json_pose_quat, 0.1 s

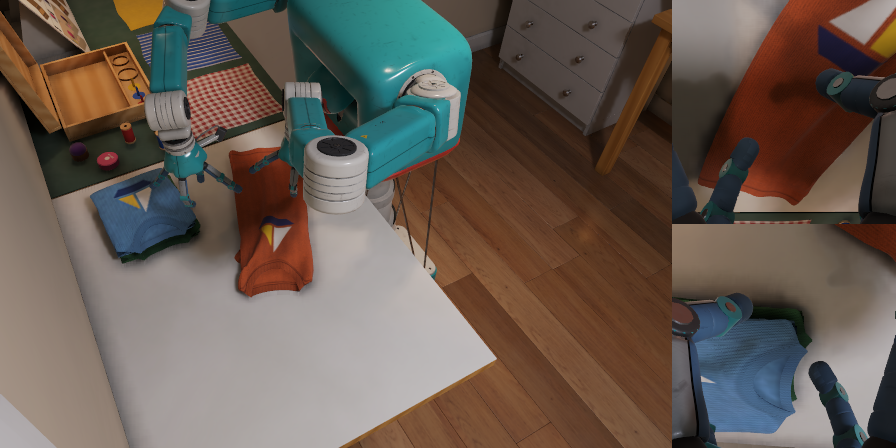R 472 55 106, -6 1 -100, 58 82 -2, 54, tips 0 -34 123, 94 0 111, 0 34 123, -92 0 112. L 271 127 101, 8 -4 -100, 59 81 2, 54, tips 0 34 123, 96 0 108, 0 -34 123, -96 0 108. Base. Camera 618 933 982, -31 -57 -76, -88 48 0
{"right": {"position": [0.472, 0.055, 0.106], "rotation": [0.030, -0.303, -0.953, 0.003], "gripper": 0.054, "thumb": [0.000, -0.034, 0.123], "index": [0.094, 0.000, 0.111], "middle": [0.000, 0.034, 0.123], "ring": [-0.092, 0.000, 0.112]}, "left": {"position": [0.271, 0.127, 0.101], "rotation": [0.046, 0.308, 0.950, -0.004], "gripper": 0.054, "thumb": [0.000, 0.034, 0.123], "index": [0.096, 0.000, 0.108], "middle": [0.000, -0.034, 0.123], "ring": [-0.096, 0.000, 0.108]}, "base": [0.000, 0.000, 0.000]}

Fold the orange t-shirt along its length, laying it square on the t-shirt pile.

{"right": {"position": [0.459, 0.059, 0.100], "thumb": [0.000, -0.033, 0.123], "index": [0.097, 0.000, 0.107], "middle": [0.000, 0.033, 0.123], "ring": [-0.096, 0.000, 0.108]}, "left": {"position": [0.270, 0.127, 0.094], "gripper": 0.055, "index": [0.095, 0.000, 0.109], "ring": [-0.096, 0.000, 0.109]}}
